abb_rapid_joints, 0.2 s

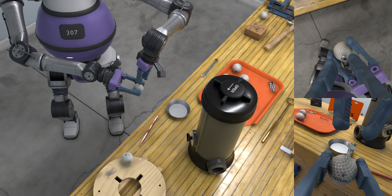R joints 60 -8 -78 65 -132 11 9, 539 288 87, 37 91 -18, 93 -38 0, 36. L joints 85 47 -71 80 -83 103 80, 544 299 151, -9 -20 -98, 70 -70 9, 20. Torso joints 249. Camera 1415 199 1059, -64 9 -76, 11 99 2
T_ROB_R: MoveAbsJ [60.5,-7.6,-78.1,65.4,-131.7,11.2,9.0], vmax, fine, tool0;
T_ROB_R: g_MoveTo 36.1;
T_ROB_L: MoveAbsJ [85.5,46.9,-70.7,80.2,-83.0,102.8,79.6], vmax, fine, tool0;
T_ROB_L: g_MoveTo 20.0;
Set_torso [248.5];

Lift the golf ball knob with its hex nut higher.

T_ROB_R: MoveAbsJ [58.5,-6.3,-75.1,67.8,-130.5,13.2,11.4], vmax, fine, tool0;
T_ROB_R: g_MoveTo 0.0;
T_ROB_L: MoveAbsJ [86.0,49.1,-69.7,84.6,-84.2,101.2,78.2], vmax, fine, tool0;
T_ROB_L: g_MoveTo 28.0;
